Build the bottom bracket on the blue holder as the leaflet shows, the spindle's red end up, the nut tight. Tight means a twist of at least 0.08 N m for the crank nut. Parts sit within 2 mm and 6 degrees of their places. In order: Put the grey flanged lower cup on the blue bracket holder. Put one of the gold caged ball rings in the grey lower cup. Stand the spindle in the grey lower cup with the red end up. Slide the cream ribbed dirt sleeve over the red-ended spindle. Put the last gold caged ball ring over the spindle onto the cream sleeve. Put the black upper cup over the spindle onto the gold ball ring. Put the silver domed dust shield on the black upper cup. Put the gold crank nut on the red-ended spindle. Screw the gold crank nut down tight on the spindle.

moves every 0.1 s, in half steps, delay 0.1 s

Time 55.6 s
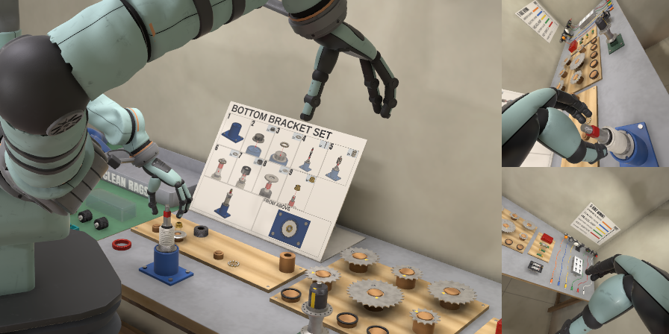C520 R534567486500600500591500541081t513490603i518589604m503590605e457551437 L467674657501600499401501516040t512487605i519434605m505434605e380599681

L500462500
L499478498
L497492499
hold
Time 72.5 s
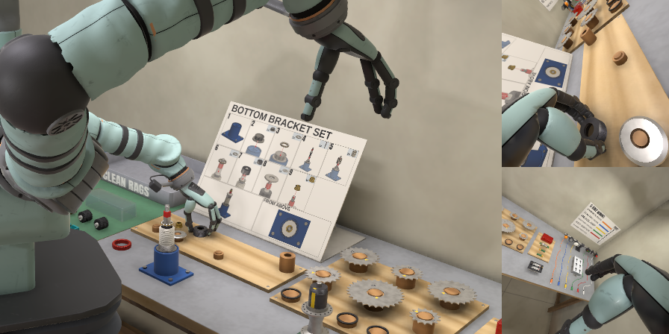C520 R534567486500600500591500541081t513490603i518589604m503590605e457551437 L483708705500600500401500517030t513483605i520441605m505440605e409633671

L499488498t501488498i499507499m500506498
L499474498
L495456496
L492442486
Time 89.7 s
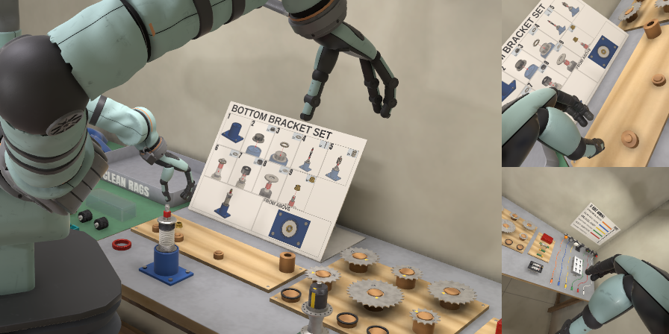C520 R534567486500600500591500541081t513490603i518589604m503590605e457551437 L469688704500600498416499445027t513481605i520441605m506441605e383616679

L501538547504480500500
L499528535503484501500
L499518523503488501500
L500508512
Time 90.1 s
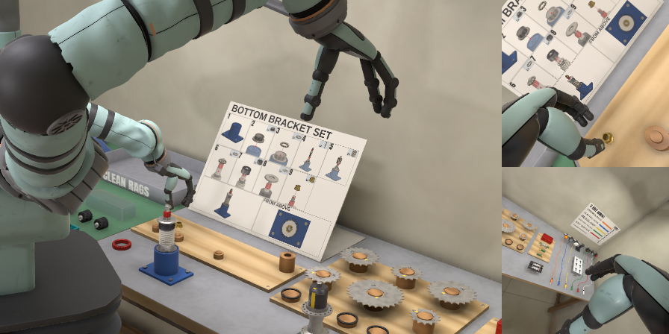C520 R534567486500600500591500541081t513490603i518589604m503590605e457551437 L469697714500600499425499434027t513481605i520441605m506441605e388622677

L499500503
hold
hold
L499512498
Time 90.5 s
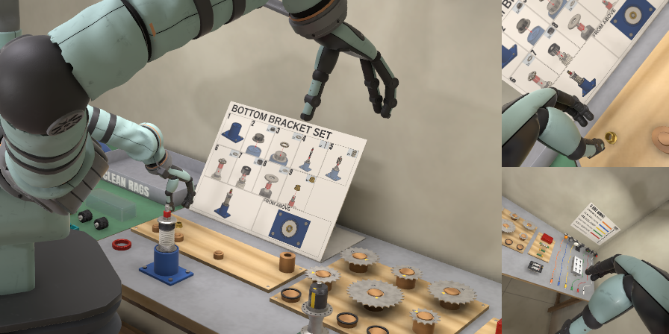C520 R534567486500600500591500541081t513490603i518589604m503590605e457551437 L469697715500600500426500433027t513481605i520441605m506441605e388623677

L500528500
L500536500
L499538498
L497530499
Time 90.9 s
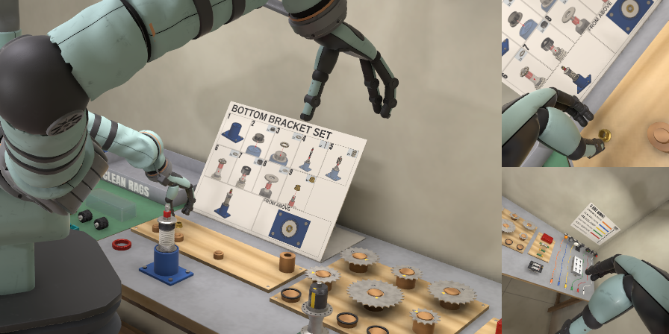C520 R534567486500600500591500541081t513490603i518589604m503590605e457551437 L469703715500600500426500433027t513481605i520441605m506441605e390626675

L497520499
L499508498
hold
hold
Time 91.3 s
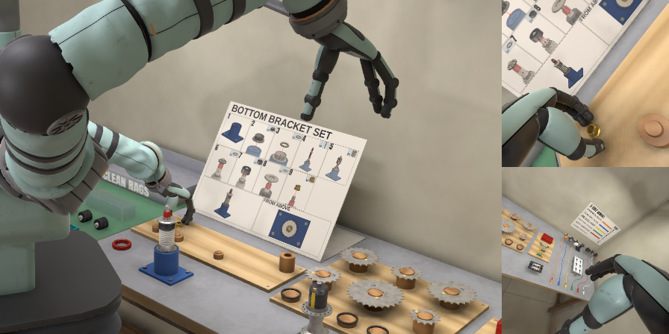C520 R534567486500600500591500541081t513490603i518589604m503590605e457551437 L469709715500600500426500433028t512481605i520441605m506441605e392630674

hold
Lt500494500i500504500m500504500
hold
Lt500494500i500504500m500504500
Lt500495500i500504501m500504501
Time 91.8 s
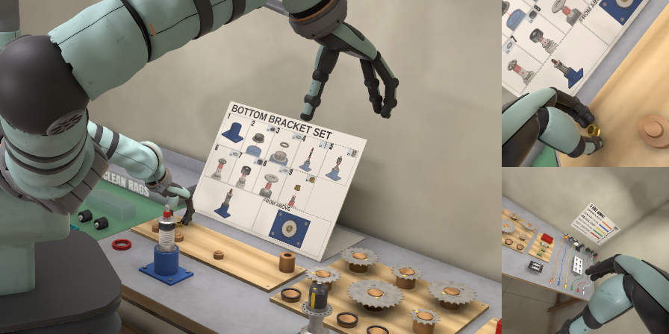C520 R534567486500600500591500541081t513490603i518589604m503590605e457551437 L469709715500600500426500433019t512476605i520445605m506444605e392630674

Lt500495500m500504501
Lt500495500i500505500m500505500
Lt500495500i500507500m500506500
Lt500499500i500507500m500501500
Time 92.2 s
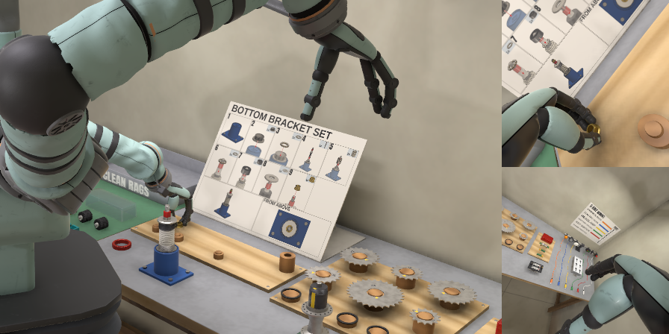C520 R534567486500600500591500541081t513490603i518589604m503590605e457551437 L469708715500600500426500433010t513472605i520450606m506449606e392630674

Lt500497499i500502499m500502499
Lt501493498i500502499m499504498
Lt501490497i499502498m499505498
Lt501492498m500504498
